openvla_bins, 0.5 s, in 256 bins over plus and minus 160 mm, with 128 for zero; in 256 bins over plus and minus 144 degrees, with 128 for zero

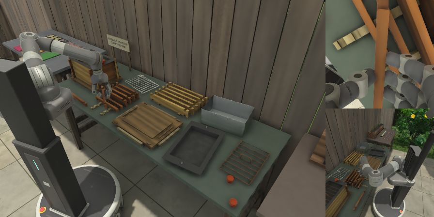R -420 -97 1671, 5 80 60, 96 -21 20, 9, tips 0 -17 175, 30 15 178, 0 15 178, -30 15 178. Base. Camera 1016, -4 -80 -59

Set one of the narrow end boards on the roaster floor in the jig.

206 159 81 128 138 135 0 128 128 128 128 128 128 128 128 128 128 128 128 128 128 128
